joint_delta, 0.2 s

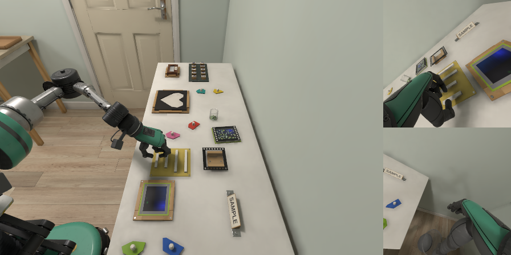R joints 127 35 -71 98 73 -104 64, 572 -98 1044, 0 -1 -100, 99 -11 0, 96, tips 15 -12 123, 21 106 124, 4 106 125, -13 107 122, -28 104 102. L joints -32 89 55 126 63 -71 53, 517 363 823, -1 0 -100, -97 -25 0, 9, tips 17 -30 106, 18 -64 108, 6 -43 74, -10 -40 66, -21 -39 60. Torso joints 103. Base. Camera 730 -74 1410, -14 72 -68, 98 20 1

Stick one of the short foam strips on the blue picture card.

Rt500500500 L496501494501490505511501t500500500i499500500m500500500r500500500l501500499 B500500500
